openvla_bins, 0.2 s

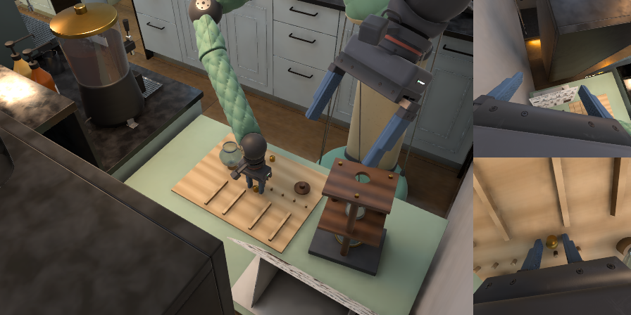R 69 108 1478, 7 69 72, -80 -39 46, 39. L 144 -33 563, -43 82 37, -49 -56 67, 110. Camera 1164, -7 -69 -72

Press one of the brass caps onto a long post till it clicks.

128 128 128 127 128 128 0 128 128 128 128 128 128 255
